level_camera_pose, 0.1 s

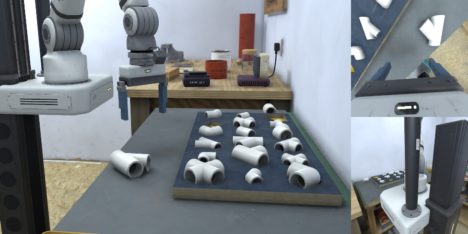R -83 219 948, 0 100 0, -79 1 -61, 105. Base. Camera 349, 0 24 97, 100 1 0
R479555487500600500421501439105 B500500500

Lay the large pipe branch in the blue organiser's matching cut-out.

R478555482501600500405501468105
